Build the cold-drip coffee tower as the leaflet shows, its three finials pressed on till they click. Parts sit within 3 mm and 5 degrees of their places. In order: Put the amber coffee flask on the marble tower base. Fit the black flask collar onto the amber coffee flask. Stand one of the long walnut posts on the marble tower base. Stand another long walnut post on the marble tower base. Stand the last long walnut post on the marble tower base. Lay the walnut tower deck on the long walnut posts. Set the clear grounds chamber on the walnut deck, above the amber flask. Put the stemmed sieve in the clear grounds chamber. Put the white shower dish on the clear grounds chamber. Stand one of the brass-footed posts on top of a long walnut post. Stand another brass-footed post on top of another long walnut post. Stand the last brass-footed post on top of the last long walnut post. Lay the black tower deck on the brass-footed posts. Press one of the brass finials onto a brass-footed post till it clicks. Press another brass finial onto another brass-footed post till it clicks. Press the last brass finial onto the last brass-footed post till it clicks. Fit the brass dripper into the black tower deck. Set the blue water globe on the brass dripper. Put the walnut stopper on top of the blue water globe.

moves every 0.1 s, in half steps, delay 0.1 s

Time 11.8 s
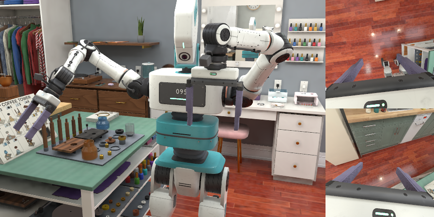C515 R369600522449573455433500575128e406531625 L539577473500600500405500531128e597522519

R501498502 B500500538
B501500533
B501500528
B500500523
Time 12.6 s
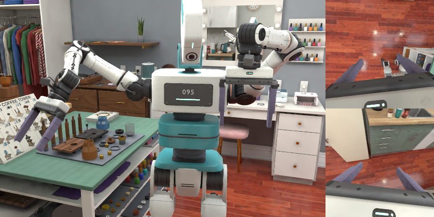C515 R386600495458573446421500562128e404531603 L562577476500600500401500514128e611522532

hold
hold
hold
hold
B496500499
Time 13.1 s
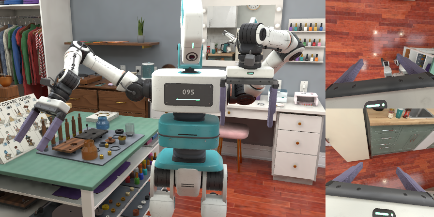C515 R386600494458573446421500561128e404532603 L562577476500600500401500514128e611522532

B489500497
B479500495
B470500493
B461500491
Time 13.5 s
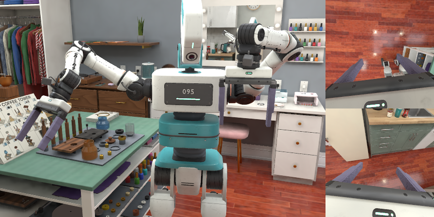C515 R386600500458573447422500562128e405531608 L562577480500600500401500514128e611522536

B454501489
B448501487
B443501486
B438501485
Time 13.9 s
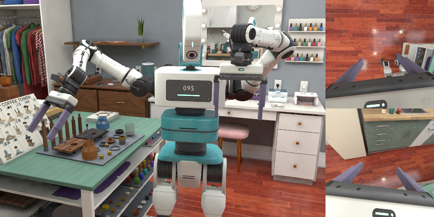C515 R385600521456573448423500564128e408532632 L561577496500600500402500517128e612522553

B435501485
B433501484
B433501484
B434501484
